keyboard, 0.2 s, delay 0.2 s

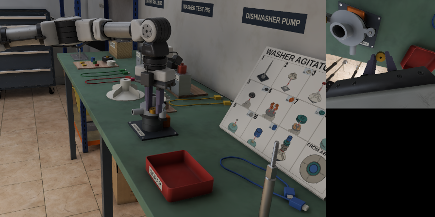R -14 331 877, 1 100 0, 80 0 -60, 26. Camera 448, 1 35 94, 100 -4 0

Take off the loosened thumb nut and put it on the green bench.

> a4 f19 s9 e20 x26
